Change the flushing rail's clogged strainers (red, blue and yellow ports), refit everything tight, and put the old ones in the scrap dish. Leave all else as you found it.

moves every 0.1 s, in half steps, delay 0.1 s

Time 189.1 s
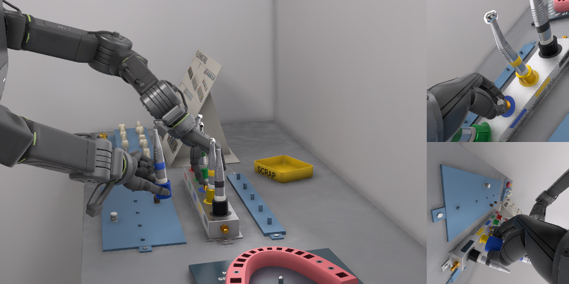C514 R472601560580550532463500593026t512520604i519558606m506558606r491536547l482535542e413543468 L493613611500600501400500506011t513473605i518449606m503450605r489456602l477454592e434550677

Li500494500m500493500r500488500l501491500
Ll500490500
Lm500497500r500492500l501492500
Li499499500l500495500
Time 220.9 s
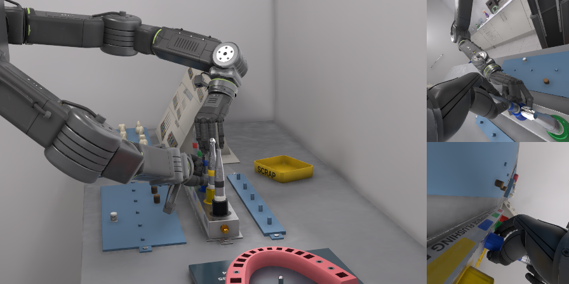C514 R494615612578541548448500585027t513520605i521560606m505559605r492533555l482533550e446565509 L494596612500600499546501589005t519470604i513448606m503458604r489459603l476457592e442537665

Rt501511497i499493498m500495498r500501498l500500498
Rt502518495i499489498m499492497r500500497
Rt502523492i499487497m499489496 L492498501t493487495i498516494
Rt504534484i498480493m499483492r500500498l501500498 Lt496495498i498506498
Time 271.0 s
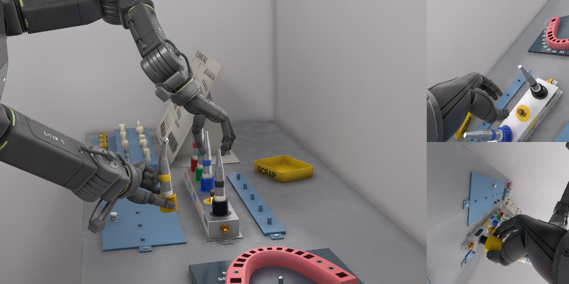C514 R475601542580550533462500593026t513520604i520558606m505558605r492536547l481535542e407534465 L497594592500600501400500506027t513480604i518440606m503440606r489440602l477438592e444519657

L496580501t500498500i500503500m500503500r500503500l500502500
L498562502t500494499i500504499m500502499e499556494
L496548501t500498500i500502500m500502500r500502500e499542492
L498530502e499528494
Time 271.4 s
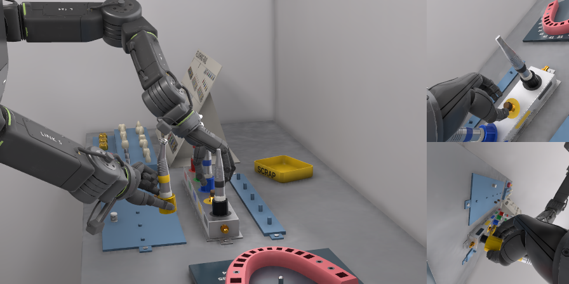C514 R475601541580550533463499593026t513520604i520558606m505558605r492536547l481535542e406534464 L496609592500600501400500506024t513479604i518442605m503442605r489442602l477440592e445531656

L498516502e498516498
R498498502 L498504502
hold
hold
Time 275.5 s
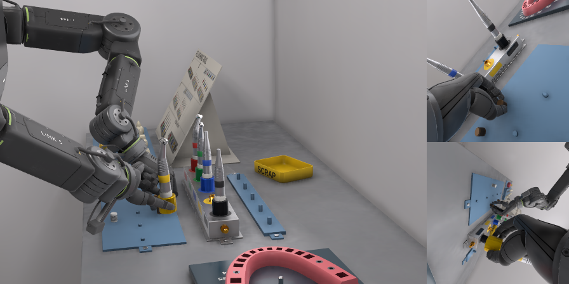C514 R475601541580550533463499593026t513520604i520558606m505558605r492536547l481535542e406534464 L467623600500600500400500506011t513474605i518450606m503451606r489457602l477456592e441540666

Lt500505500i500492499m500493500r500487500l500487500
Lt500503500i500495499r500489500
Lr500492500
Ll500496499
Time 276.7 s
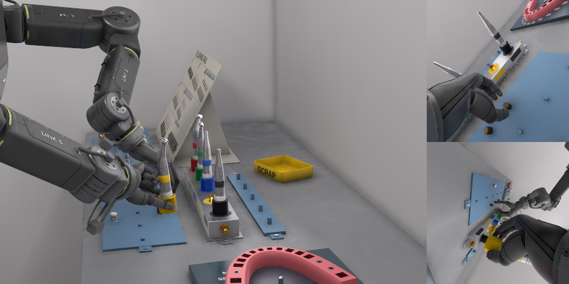C514 R475601541580550533463499593026t513520604i520558606m505558605r492536547l481535542e406534464 L466616599500600500400500506027t512481605i518441605m503440605r489440602l477438592e441536668

L402494460e515508454
L400500459e521488429
L415502466e521470416
L434502474e519456416
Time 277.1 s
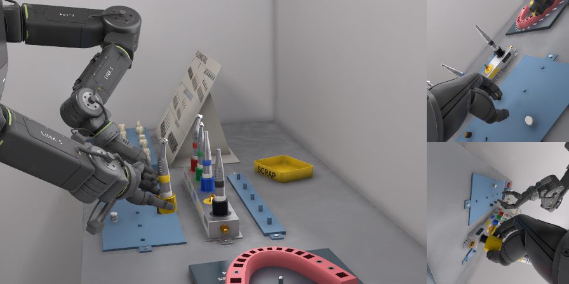C514 R475601541580550533463499593026t513520604i520558606m505558605r492536547l481535542e406534464 L452613593500600500400500506028t512481605i518441605m503440605r489440602l477438592e443535661

L460502487e510470443
hold
L492500501
hold
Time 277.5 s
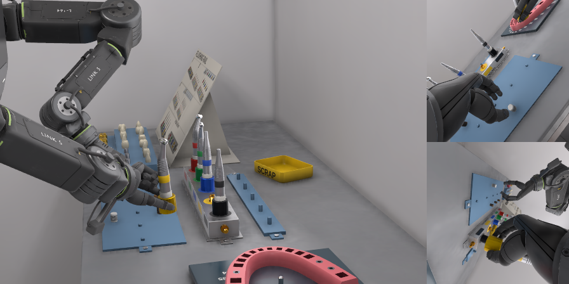C514 R475601541580550533463499593026t513520604i520558606m505558605r492536547l481535542e406534464 L444613590500600500400500506028t512481605i518441605m503440605r489440602l477438592e445530650

hold
hold
L498514500
L500528500
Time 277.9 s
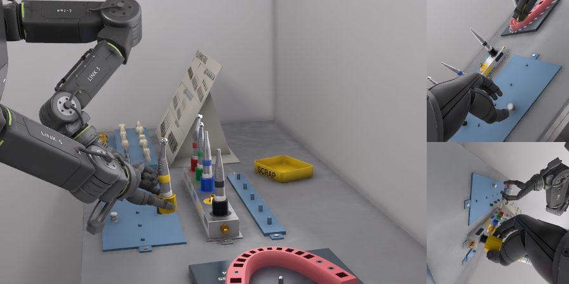C514 R475601541580550533463499593026t513520604i520558606m505558605r492536547l481535542e406534464 L443613590500600500400500506028t512481605i518441605m503440605r489440602l477438592e445530650

L500540500
L500540502t500498500i500502500m500502500r500503500l500503500
L498538502t500495499m501500500e498526487
L498534502t501491498i500505499m500501500
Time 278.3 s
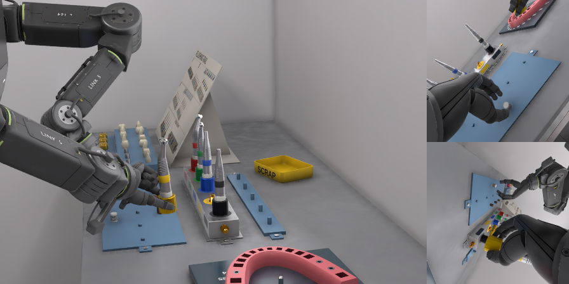C514 R475601541580550533463499593026t513520604i520558606m505558605r492536547l481535542e406534464 L444619590500600500400500506027t512481605i518441605m503440605r489440602l477439592e445534650

L498524502t500499500i500501500
L498512502t500497500i500503500m500501500
Lt500504501i500498500m500502500
Lt500500501i500502500r500503500l500502500
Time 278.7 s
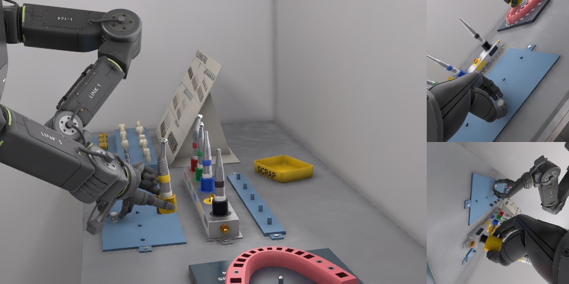C514 R475601541580550533463499593026t513520604i520558606m505558605r492536547l481535542e406534464 L444623590500600500400500506021t513476604i518444605m503441605r489443602l477441592e445537648

Lt500497500i500505500m500504500r500505500l500505500
Li500504500m500504500r500505500
Lt500495500i500505500m500504500r500506500l500505500
Rt500521494 Lt500496500i500505500m500504500r500506500l500505500
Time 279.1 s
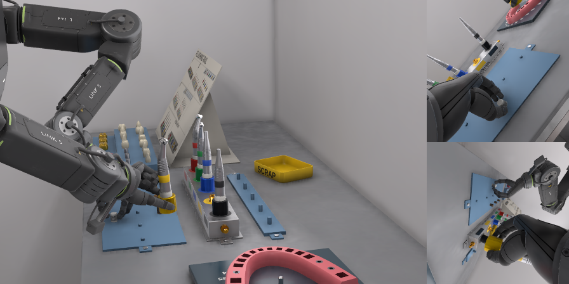C514 R475601541580550533463499593026t513520604i520558606m505558605r492536547l481535542e406534464 L444623590500600500400500506015t513474604i518448605m503445605r489447602l477445592e445537648

Lt500496500m500504500r500506500l500505500
Lt500501500i499500500m500504500r500506500l500505500
Lm500505500r500506500l500505500
Lm500505500l500505500
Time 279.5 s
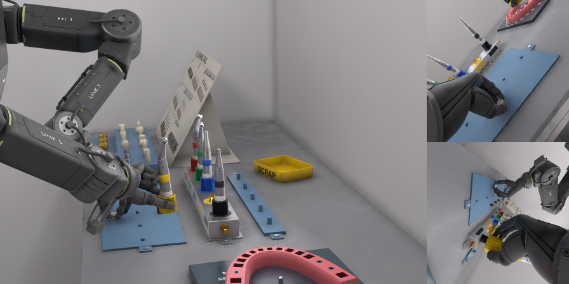C514 R475601541580550533463499593026t512520604i520558606m505558605r492536547l481535542e406534464 L444623590500600500400500506010t513472605i518450606m503450605r489454602l477451592e445537648

Lm500505500l500504500
Lt500494499i500504499m500499500r500499500l500501500
Lt500492498
L498496502
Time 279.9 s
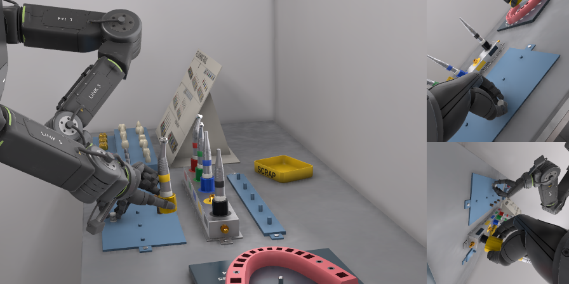C514 R475601541580550533463499593026t512520604i520558606m505558605r492536547l481535542e406534464 L444623590500600500400500506010t513474605i517450606m503453606r489458602l477455592e445537648

Rt503522493 L498484502i500504499m500502499r501500500l500501500
L498470502t501494499i500505499l500501500
L498462502m500504498
L498460502
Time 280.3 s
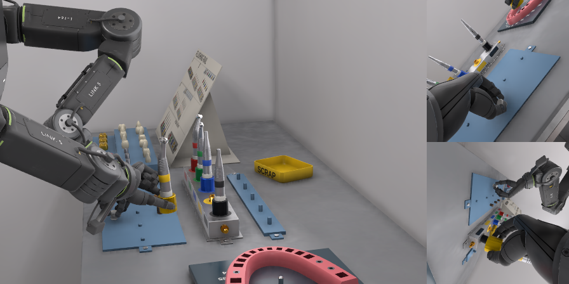C514 R475601541580550533463499593026t512520604i520558606m505558605r492536547l481535542e406534464 L444621590500600500400500506008t512471604i518450606m503451605r490457603l477456592e445536649

L498470502t501493498m501502499
hold
hold
hold
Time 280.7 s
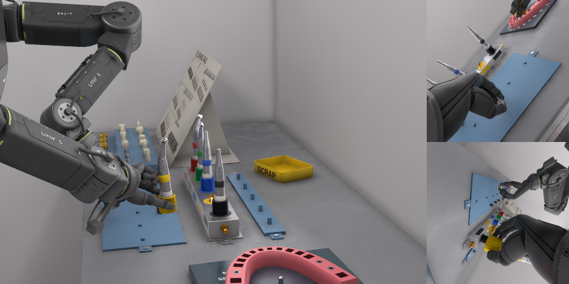C514 R475601541580550533463499593026t513520604i520558606m505558605r492536547l481535542e406534464 L444616590500600500400500506008t512471605i518451606m504452605r490457602l477456592e445533650

hold
L516484501e501478504
L536470501e501462508
L571462503e498452520
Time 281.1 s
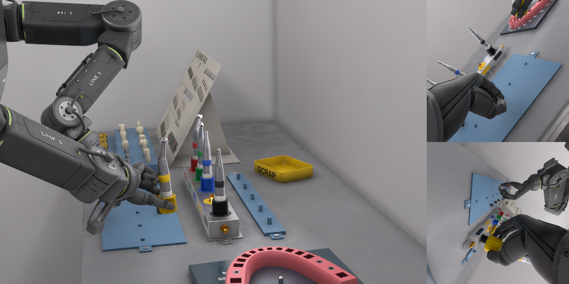C514 R475601541580550533463499593026t513520604i520558606m505558605r492536547l481535542e406534464 L445615590500600500400500506008t512471605i518451606m504452605r490457602l477456592e445532650

L597464504e496456522
L619470504
L628472503e495494528
L633476506t502493498i500506498e496518534
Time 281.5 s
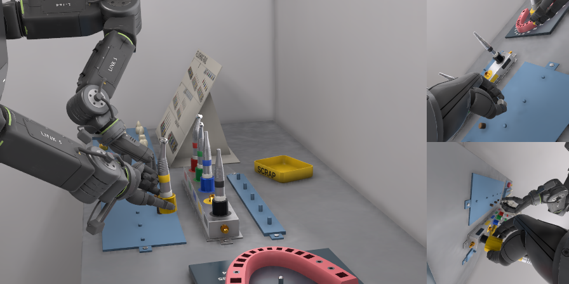C514 R475601541580550533463499593026t513520604i520558606m505558605r492536547l481535542e406534464 L461610590500600501400500506008t512471605i518451606m504452605r490457602l477456592e445525653

L632480510t502492498m500503499e494534531
L629488516t502491497i499507497e493548527
L621492518
L603498517i499506498
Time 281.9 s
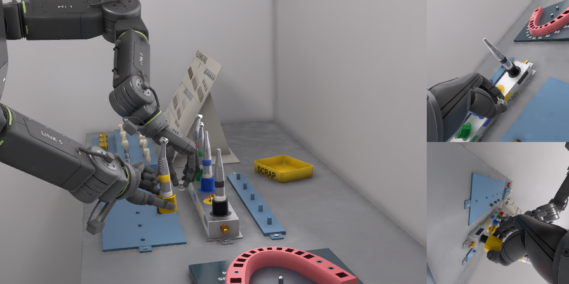C514 R475601541580550533463499593026t513520604i520558606m505558605r492536547l481535542e406534464 L482607590499600501400499506007t513471605i518451606m504452605r490457602l477456592e444528658

L579506512
L550516507
L524526504
Rt503521494m499491498 L508522503
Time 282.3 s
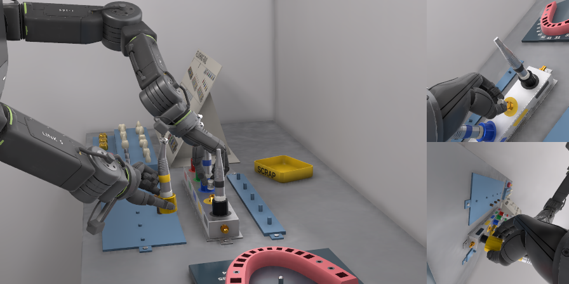C514 R475601541580550533463499593026t513520604i520558606m505558605r492536547l481535542e406533464 L495608592499600501400499506007t513471604i518451606m504452605r490457602l477456592e444532657

Lt501494498i500506498m500502499
hold
hold
Li499505498
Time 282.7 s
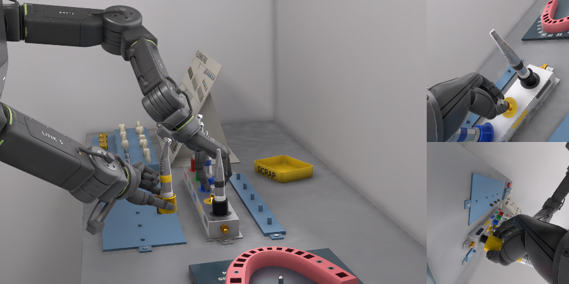C514 R475601541580550533463499593026t514520604i520558606m504558606r492536547l481535542e406533464 L496611592500600500400500506007t513472604i518451606m504452605r490457602l477456592e444535657

hold
hold
L499500504
L499502504
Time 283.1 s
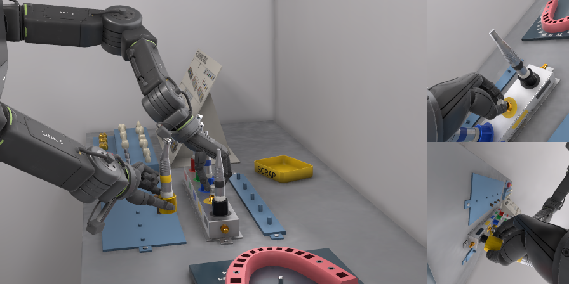C514 R475601541580550533463499593026t514520604i520558606m504558606r492536547l481535542e406533464 L496611592500600500400500506008t513472604i517451605m504452605r490457602l477456592e444535657

L499504504
L497504504
L498504502
L496504501
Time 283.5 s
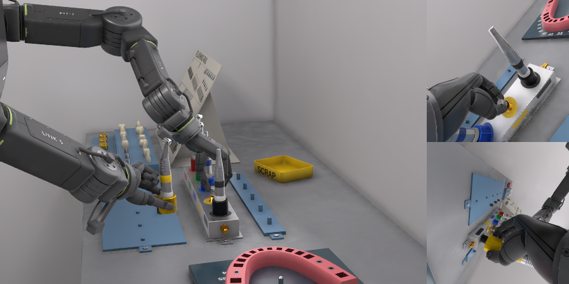C514 R475601541580550533463499593026t514520604i520558606m504558606r492536547l481535542e406533464 L496612592500600500400500506008t513472604i517451605m504452605r490457602l477456592e444535657

L498504502
hold
Rt501522494i499488496m500492497
hold
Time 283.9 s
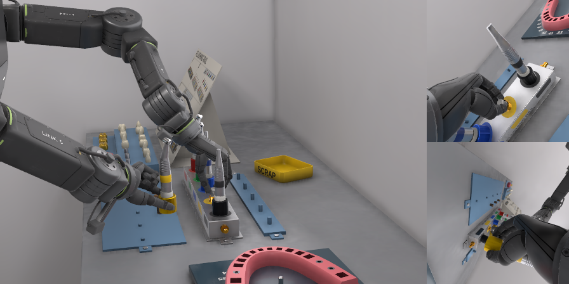C514 R475601541580550533463499593026t514520604i520558606m504558606r492536547l481535542e406533464 L496612592500600500400500506008t513472604i517451605m504452605r490457602l477456592e444536657

hold
L496502501
L496504501
L496506501
